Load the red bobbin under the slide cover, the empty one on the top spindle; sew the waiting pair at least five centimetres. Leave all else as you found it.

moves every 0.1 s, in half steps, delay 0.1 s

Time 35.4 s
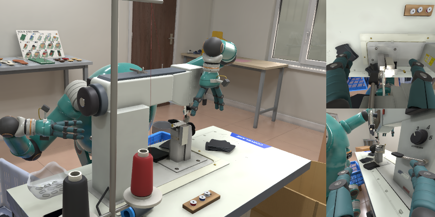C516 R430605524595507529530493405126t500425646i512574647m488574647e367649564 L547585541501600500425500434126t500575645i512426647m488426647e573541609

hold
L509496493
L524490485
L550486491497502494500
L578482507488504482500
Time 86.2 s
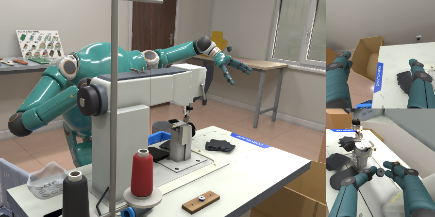C516 R484591538590543499515467407014t500484646i512514647m488517647e367605535 L592564613572554456436527429126t500575645i512426647m488426647e554543713

R449412520502478501500
R456406512502482501500
R461404505500486500500
R469402496500490500500
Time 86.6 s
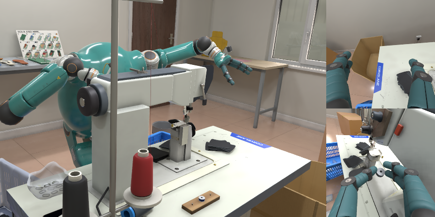C516 R473572542589544512529468410014t500484646i512514647m488517647e364592531 L592564613572554456436527429126t500575645i512426647m488426647e554543713

R479402487501492498500
R495402474
R509406463
R524416452
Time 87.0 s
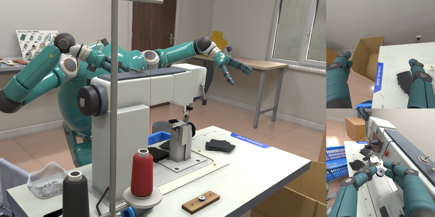C516 R469553539588544517533467411014t500484646i512514647m488517647e366582527 L592564613572554456436527429126t500575645i512426647m488426647e554543713

R536426444501500503500
R548442436501496503500
R555454434501494503500
R549472445501496503500
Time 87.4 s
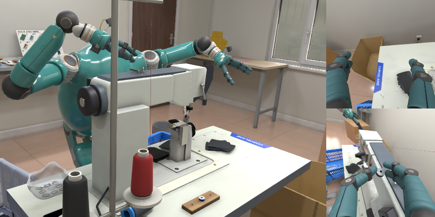C516 R478536525587546519536469412014t500484645i512514647m488517647e383566521 L592564614572554456436527428126t500575645i512426647m488426647e554543713

R537484459502496501500
R520492478
hold
R500500500
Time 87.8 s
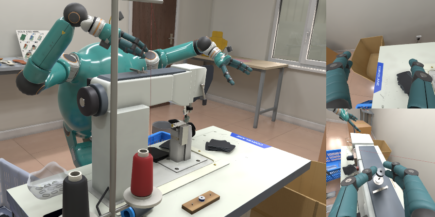C516 R485532518586546522539470413014t500484645i512514647m488517647e390563520 L592564613572554456436527429126t500575645i512426647m488426647e554543713

hold
hold
R501506498
R503514497
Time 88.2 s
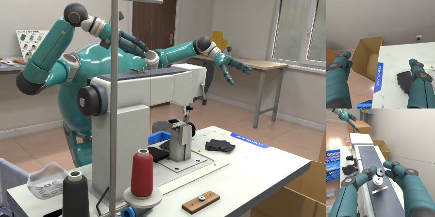C516 R485533518586546522538470413014t500484645i512514647m488517647e390564520 L592564613572554456436527429126t500575645i512426647m488426647e554543713

R506522496
R506528496
R504526495
R503522497
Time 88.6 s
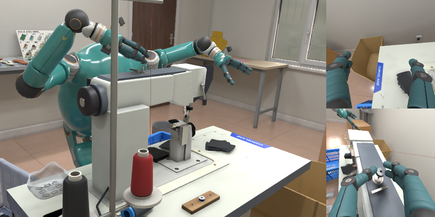C516 R486538517586546522538470413014t500484645i512514647m488517647e389566520 L592564613572554456436527429126t500575645i512426647m488426647e554543713

R503516499
R500512500
R500512500t500504499i500499499
R500510500t500499501i500501500m500500501
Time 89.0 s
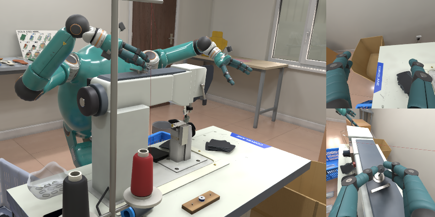C516 R486541517586546522538470413011t500486645i512514647m488514646e388569520 L592564614572554456436527429126t500575645i512426647m488426647e554543713

R500512500t500498501
R500514500
R500512500
R500510500t500496500i500504500m500504500
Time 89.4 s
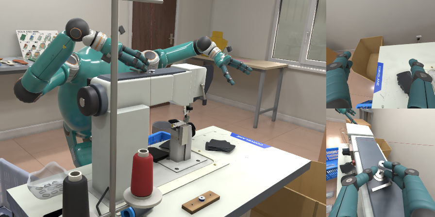C516 R486544517586546522538470413013t500485646i512514646m488515647e387571520 L592564613572554456436527429126t500575645i512426647m488426647e554543713

Rt500493500i500507500m500507500
Rt500493500m500507500
Rt500492500m500504499
Rt500493501m500501500
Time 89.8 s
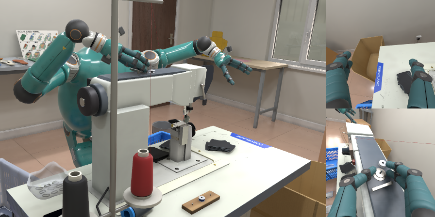C516 R486544517586546522538470413023t500481644i512520646m488521647e387571520 L592564614572554456436527429126t500575645i512426647m488426647e554543713

Rt500493501
Rt500490501i500504500m500503500
R500500500t500489502
R502500501t500489502
R502500501t500491502i500501500
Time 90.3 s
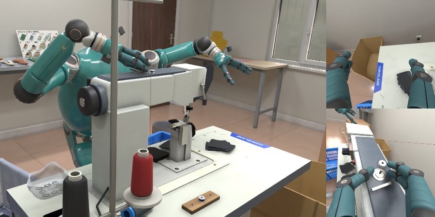C516 R486544517586545522538470413032t500474645i512524647m488524646e387571520 L592564613572554456436527429126t500575645i512426647m488426647e554543713

hold
Rt500495501
Rt500496501
Rt500497501
R504498502
R507492503501500503500t500502500i500497500m500497500
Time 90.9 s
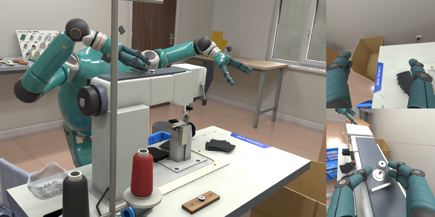C516 R486543517586546522538470413036t500471646i512524647m488524646e387571520 L592564613572554456436527429126t500575645i512426647m488426647e554543713

R524492505t500505500
R536496508501502503500t500506499
R532506507t500502499m500499500
R516514502t500505498i500496499m500496499
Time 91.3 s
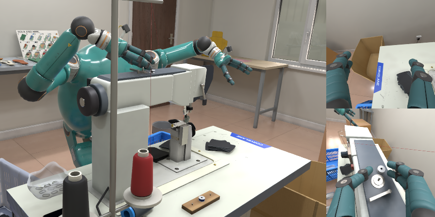C516 R492542518585547522538471412030t500475646i512522647m488522646e393569520 L592564614572554456436527428126t500575645i512426647m488426647e554543713

R506516500t500502500i500499500m500499500
R502512501t500504499i500497499m500497499
R501510498500500500500t500505499i500496499m500497499
Rt500499502i500501501m500502501
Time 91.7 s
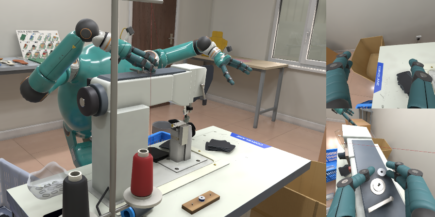C516 R493544519586547522538472412023t500480644i512519646m488519646e392570520 L592564614572554456436527429126t500575645i512426647m488426647e554543713

Rt500497502i500503501
Rt500499502i500498501m500498501
Rt500503501i500495500m500495500
R503508499
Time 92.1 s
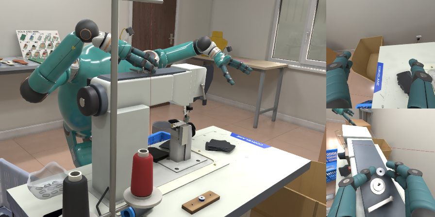C516 R493544519586546522538472412020t500482645i512519647m488519647e392570520 L592564614572554456436527429126t500575645i512426647m488426647e554543713

Rt500502499i500498499
Rt500504498i500496498m500495498
Rt500505498
Rt500504499m500495498
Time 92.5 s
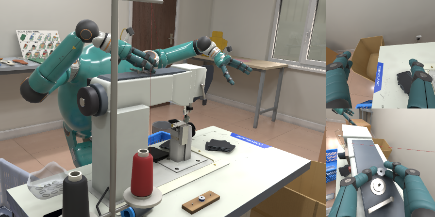C516 R493544519586546522538472412013t500485644i512514645m488516646e393571520 L592564614572554456436527429126t500575645i512426647m488426647e554543713

hold
Ri500499500
R499504497
hold
R499502497
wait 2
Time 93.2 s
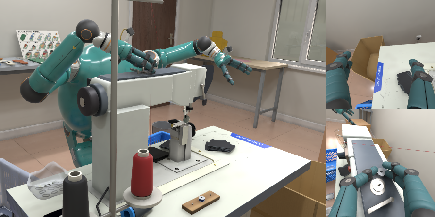C516 R493545518586547522538471412012t500485644i512512645m488516646e393570520 L592564614572554456436527429126t500575645i512426647m488426647e554543713

R501500498
R501498498
R500494500t500502500
R500488500t500501500i500502501m500497499
R498482499t500501500
R498480499
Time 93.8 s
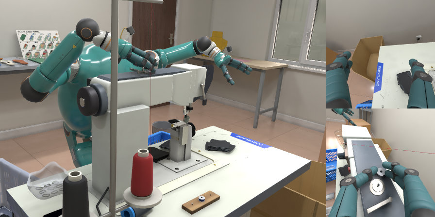C516 R493543518586547522538472412013t500485645i512512645m488516646e394569520 L592564613572554456436527429126t500575645i512426647m488426647e554543713

R496484498
R492486499
R482486497
R474488494
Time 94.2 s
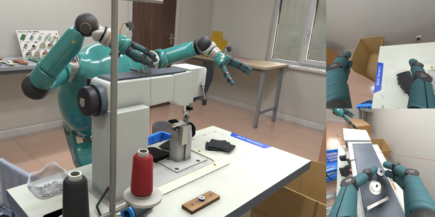C516 R492539518586547522538471412013t500484645i512513646m488516646e393567520 L592564613572554456436527429126t500575645i512426647m488426647e554543713

R472494495
R474500496
R484504498
R496506500
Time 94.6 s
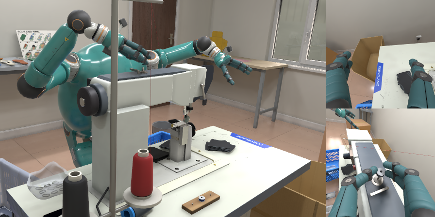C516 R486538517586547522538471412013t500484645i512513646m488516646e389567520 L592564613572554456436527429126t500575645i512426647m488426647e554543713

R500504500
hold
hold
R500502500
R502504501
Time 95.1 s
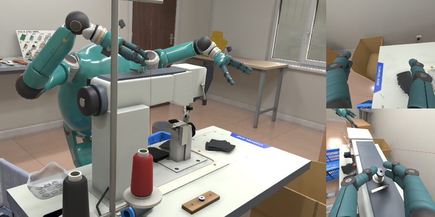C516 R486539517586547522538471412013t500484645i512513646m488516646e389567520 L592564614572554456436527429126t500575645i512426647m488426647e554543713

R503508499
R501512498
R500512500
R500512500
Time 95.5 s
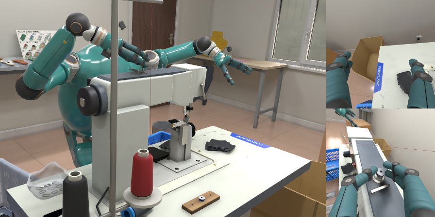C516 R486541517586547522538472412013t500484645i512513646m488516646e388569520 L592564613572554456436527429126t500575645i512426647m488426647e554543713

R500514500
R500514500
R500512500
R500508500m500498500
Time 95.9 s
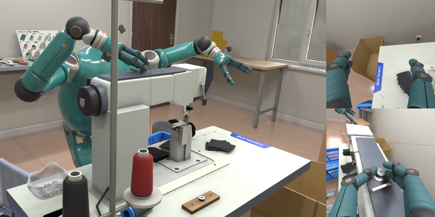C516 R486543517586547522538472412013t500484645i512513646m488516646e387570520 L592564613572554456436527429126t500575645i512426647m488426647e554543713

Rt500501500m500499500
Rt500499500i500501500m500501500
Rt500497500i500503500m500502500
Rt500496500i500504500m500503500
Rt500496500i500504500m500504500
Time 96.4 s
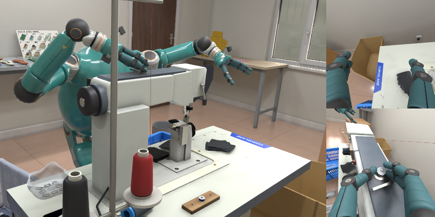C516 R486544517586547522538471412016t500483645i512514646m488517646e387571520 L592564613572554456436527429126t500575645i512426647m488426647e554543713

Rt500496500i500504500m500502500
Rt500496500
Rt500493501i500505501m500503500
R502498501t500492501i500505501m500504500
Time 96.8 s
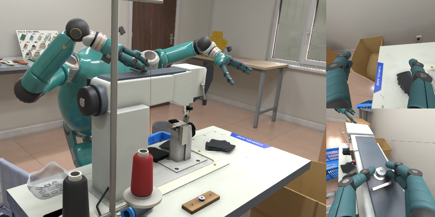C516 R486544517586547522538472412023t500480645i512519646m488520646e387571520 L592564613572554456436527429126t500575645i512426647m488426647e554543713

Rt500492501
R500498500t500493501
Ri500502500
hold
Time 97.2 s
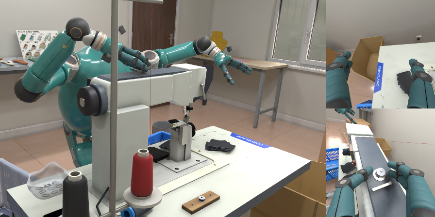C516 R486544517586547522538472412034t500473645i512523647m488524646e387570520 L592564614572554456436527429126t500575645i512426647m488426647e554543713

hold
R494486500t500498500
R486472496
R483464495t500502500
R478468495502502501500t500502500i500502500m500502500
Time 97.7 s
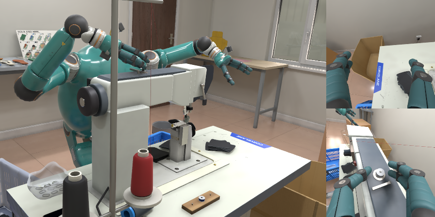C516 R485541516586547522538472412037t500471646i512525647m488524646e387569520 L592564613572554456436527429126t500575645i512426647m488426647e554543713

R452474502509512499500
R423486507515522500500t500499500i500503500m500503500
R410496508519524501500
R409504510520524504500t500497500i500503500m500503500
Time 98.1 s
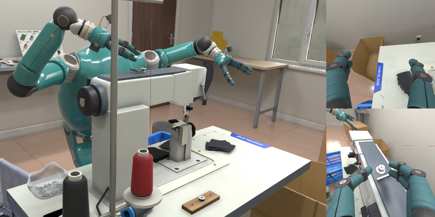C516 R472535517588546516528479406038t500472646i512527647m488527646e373567523 L592564613571554456435527429126t500575645i512426647m488426647e554543713

R414514508520524504500
R418522505520524504500t500497500i500503500m500503500
R421532502522524505500
R425540497522524505500t500497500i500503500m500504500
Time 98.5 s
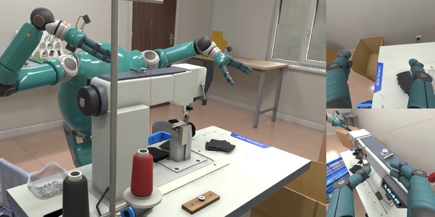C516 R453539518588546506510494401044t500469646i512530647m488530647e356571530 L592564614571554456435527429126t500575645i512426647m488426647e554543713

R433550490522524505500m500503500
R442560483522522505500t500496500i500504500m500504500
R455570473520524504500i500503500
R469574465520524504500t500498500
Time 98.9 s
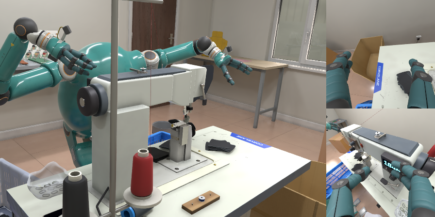C516 R439551515588548498492511401051t500466646i512533647m488533647e349585536 L592564614571554456435527429126t500575645i512426647m488426647e554543713

R483576456522524505500
R497572451520524504500e498538516
R504558458516520502500
R507538468512514503500
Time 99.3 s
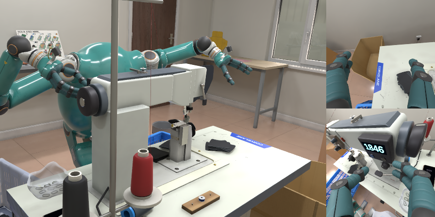C516 R436565506586551491476524406053t500465646i512534647m488534646e347592540 L592564614572554456436527429126t500575645i512426647m488426647e554543713

R505520483
R502506496502502501500
hold
hold
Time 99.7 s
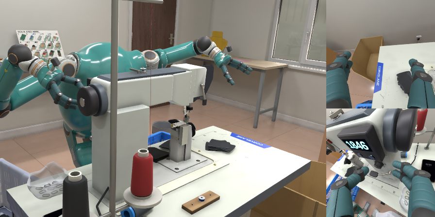C516 R437570502584552488470529409053t500465646i512534647m488534646e347594540 L592564613572554456436527429126t500575645i512426647m488426647e554543713

R510500487
R519500475
R521500476
R517500481
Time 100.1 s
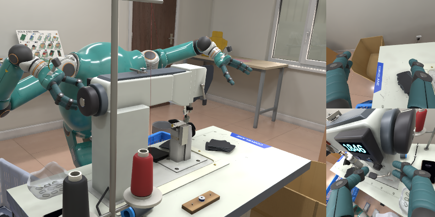C516 R439570500584552489470529409053t500465646i512534647m488534646e349593539 L592564614572554456436527429126t500575645i512426647m488426647e554543713

R512498486
R509500489
R507500494
R503500497
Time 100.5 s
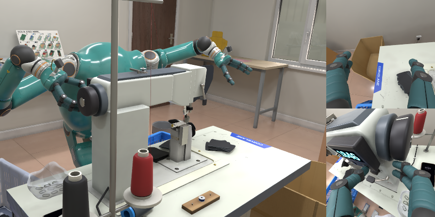C516 R441570496584553489470529409053t500464645i512534647m488534646e351591537 L592564614572554456436527429126t500575645i512426647m488426647e554543713

hold
Rt500501500
hold
R503500499
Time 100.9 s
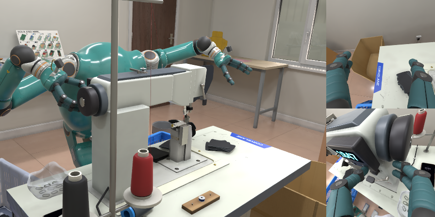C516 R442570496584553489470529409054t500464645i512534647m488534646e351591537 L592564614572554456436527429126t500575645i512426647m488426647e554543713

R498500504t500502500
R495500507
R496500505
R500500500
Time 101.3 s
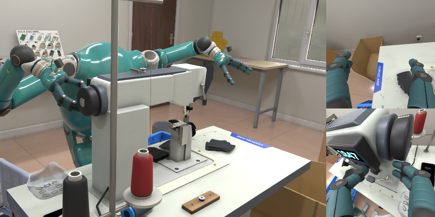C516 R441570497584552489470529409052t500465646i512534647m488534646e350591538 L592564614572554456436527429126t500575645i512426647m488426647e554543713

R507500494t500499500
R510500491
R501500498
R495500507
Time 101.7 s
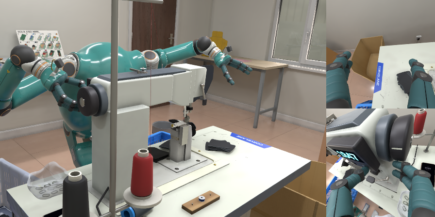C516 R442570496584553489470529409053t500464645i512534647m488534646e351591537 L592564614572554456436527429126t500575645i512426647m488426647e554543713

Rt500501500
hold
R505500493
R509500489
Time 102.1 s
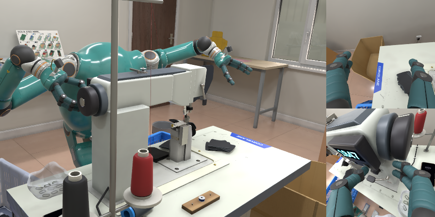C516 R441570497584552488470529409053t500464645i512534647m488534646e350591537 L592564614572554456436527429126t500575645i512426647m488426647e554543713

R502500496
R495500507
R495500507
R499500502
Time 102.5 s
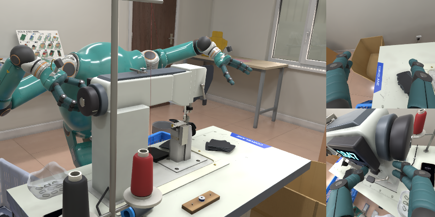C516 R441570497584552489470529409054t500464646i512534647m488534646e350591537 L592564613572554456436527429126t500575645i512426647m488426647e554543713

R505500493
R509500489
R503500499
R495500507
